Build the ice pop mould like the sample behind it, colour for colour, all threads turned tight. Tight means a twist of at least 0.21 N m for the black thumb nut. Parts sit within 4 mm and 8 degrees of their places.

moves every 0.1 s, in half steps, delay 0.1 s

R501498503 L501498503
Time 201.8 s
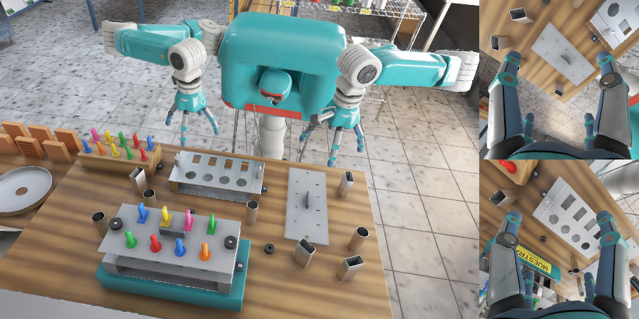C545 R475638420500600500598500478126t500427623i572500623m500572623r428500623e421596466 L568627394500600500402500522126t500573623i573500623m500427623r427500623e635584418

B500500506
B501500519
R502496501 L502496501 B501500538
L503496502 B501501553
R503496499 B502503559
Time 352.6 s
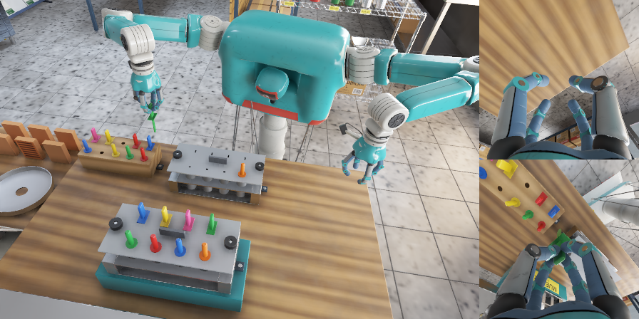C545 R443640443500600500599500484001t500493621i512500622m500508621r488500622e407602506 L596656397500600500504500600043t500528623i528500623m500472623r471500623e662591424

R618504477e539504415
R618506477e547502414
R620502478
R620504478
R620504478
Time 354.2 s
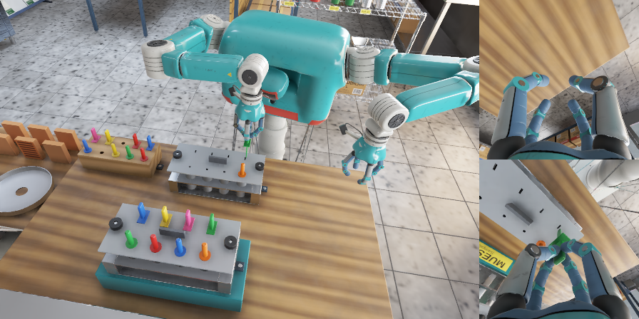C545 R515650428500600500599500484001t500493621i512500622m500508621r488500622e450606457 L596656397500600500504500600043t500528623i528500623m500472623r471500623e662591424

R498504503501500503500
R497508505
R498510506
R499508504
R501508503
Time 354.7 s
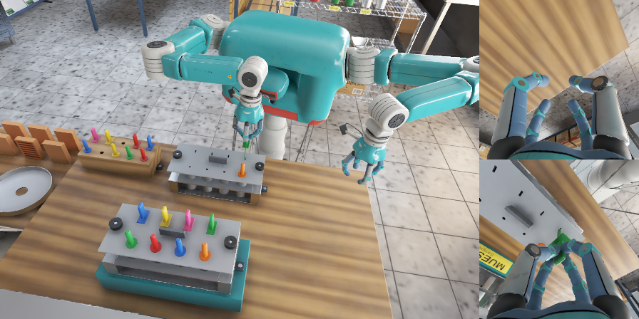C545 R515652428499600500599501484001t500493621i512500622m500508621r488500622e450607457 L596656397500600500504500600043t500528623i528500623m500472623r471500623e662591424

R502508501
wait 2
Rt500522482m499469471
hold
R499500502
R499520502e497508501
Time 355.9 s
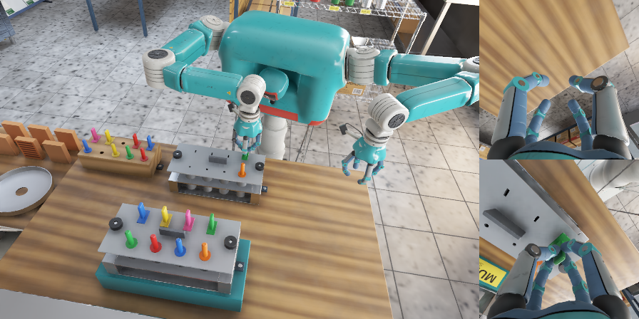C545 R515666428499600500599501484002t500493621i512500622m500508621r488500622e449613456 L596656397500600500504500600043t500528623i528500623m500472623r471500623e662591424

Rt500498500i502500500m500502500r498500500
Rt500497500i503500500m500503500r498500500
Rt500497500i503500500m500503500r497500500
Rt500492501i507500500m500508501r493500500
Rt500492501i505500500m500508501r494500500
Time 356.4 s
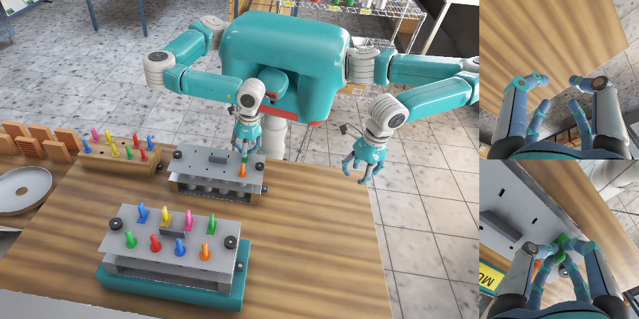C545 R515668428499600500599501484010t500488622i517500623m500512622r484500623e449615457 L596656397500600500504500600043t500528623i528500623m500472623r471500623e662591424

Rt500493501m500507501r497500500
hold
R500498500
R500494500
R501468503t500499500m500501500
R496442502500504500500
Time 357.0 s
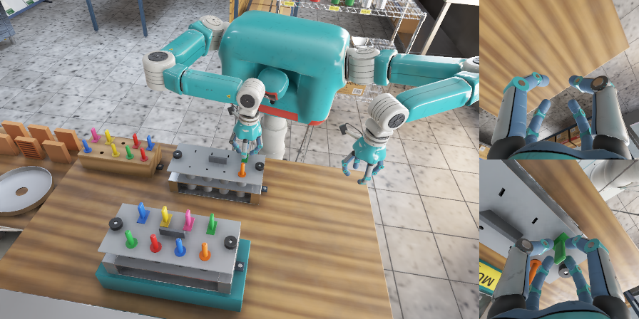C545 R515668428499600500599501484026t500480623i521500623m500520623r480500623e449615456 L596656397500600500504500600043t500528623i528500623m500472623r471500623e662591424

R476440503500510500500
R448452505500516500500
R414474509500518500500
R388492511500518500500
R377502510500518500500
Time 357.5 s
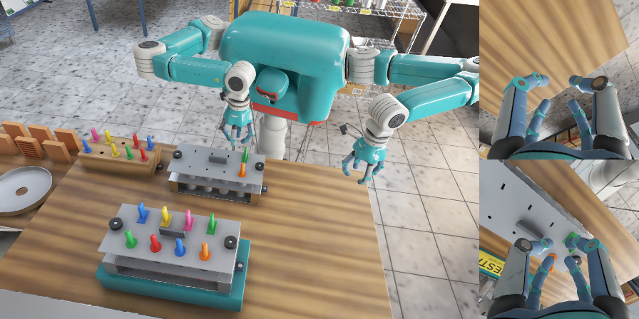C545 R504656429499600500597501474028t500479623i521500623m500521623r480500623e440609461 L596656397500600500504500600043t500528623i528500623m500472623r471500623e662591424

R374506511500518500500e416498573
R376506512500518500500
R376506512500518500500
R377508510500518500500
R377506510500518500500
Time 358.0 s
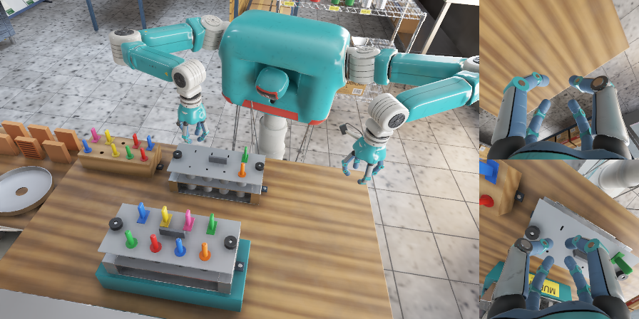C545 R469658432500600500591500458028t500479623i521500623m500521623r480500623e418609482 L596656397500600500504500600043t500528623i528500623m500472623r471500623e662591424

R377506510499520502500
R376506512499520502500
R376506512500518500500
R377506510500518500500
R377506510499518502500e486496546
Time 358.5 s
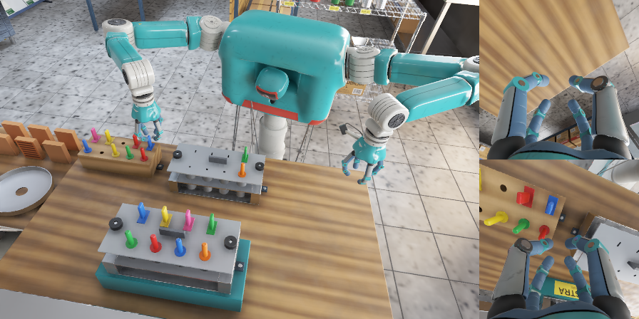C545 R435660435500600500582500443028t500479623i521500623m500521623r480500623e407610501 L596656397500600500504500600043t500528623i528500623m500472623r471500623e662591424

R376506512499518502500e490494536
R376508512500518500500e493500524
R377508510500518500500e497500512
R382508509500518500500
R391508510499520502500
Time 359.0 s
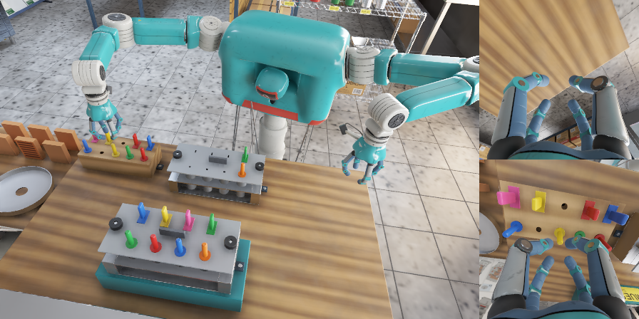C545 R401663438500600500571500429028t500479623i521500623m500521623r480500623e405609510 L596656397500600500504500600043t500528623i528500623m500472623r471500623e662591424

R411514509501520503500
R435514506501516503500
R466508503500510500500
R489500502
hold
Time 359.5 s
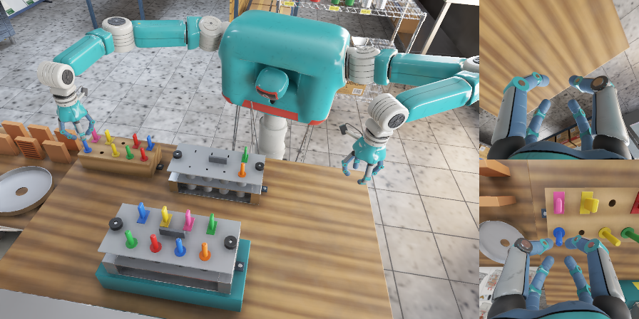C545 R380666440500600500559500419028t500479623i521500623m500521623r480500623e405612508 L596656397500600500504500600043t500528623i528500623m500472623r471500623e662591424

R502496501
hold
hold
R501508503
R501522503499500502500t500502500i498500500m500498500r501500500
R503532502t500506498i492500497m500492497r508500497
